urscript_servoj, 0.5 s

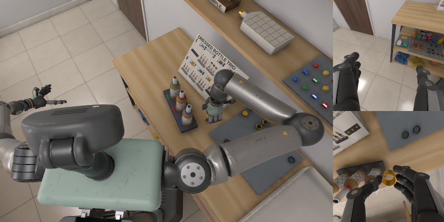R joints 114 73 -116 129 -83 3 -53, 390 -356 255, 0 0 -100, -95 -30 0, 28, tips 0 -22 144, 23 19 146, 0 24 147, -23 19 146. L joints 19 57 -13 43 -58 28 100, 565 576 93, 69 -45 -56, -58 -81 -6, 126, tips 0 76 145, 23 -74 146, 0 -73 147, -23 -74 147. Torso joints 824. Base. Camera -25 -183 1155, 43 5 -90, 5 -100 -3
servoj([1.9926, 1.2734, -2.0325, 2.2428, -1.4507, 0.0584, -0.9287]) # right
rq_move(199) # right
set_thumb([0.000, -0.022, 0.144]) # right
set_index([0.023, 0.019, 0.146]) # right
set_middle([0.000, 0.024, 0.147]) # right
set_ring([-0.023, 0.019, 0.146]) # right
servoj([0.3257, 1.0002, -0.2185, 0.7510, -1.0196, 0.4802, 1.7484]) # left
rq_move(0) # left
set_thumb([0.000, 0.076, 0.145]) # left
set_index([0.023, -0.074, 0.146]) # left
set_middle([0.000, -0.073, 0.147]) # left
set_ring([-0.023, -0.074, 0.147]) # left
set_torso([0.824])
set_base([0.000, 0.000, 0.0000])

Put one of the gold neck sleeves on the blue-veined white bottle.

servoj([2.2578, 0.9251, -2.1364, 2.2093, -1.3356, 0.3292, -0.6668]) # right
rq_move(228) # right
set_thumb([0.000, -0.018, 0.143]) # right
set_index([0.023, 0.020, 0.146]) # right
set_middle([0.000, 0.018, 0.145]) # right
servoj([0.3264, 0.9980, -0.2204, 0.7473, -1.0189, 0.4814, 1.7457]) # left
set_thumb([0.000, 0.075, 0.145]) # left
set_index([0.023, -0.074, 0.147]) # left
set_torso([0.825])
set_base([0.000, 0.000, 0.0002])
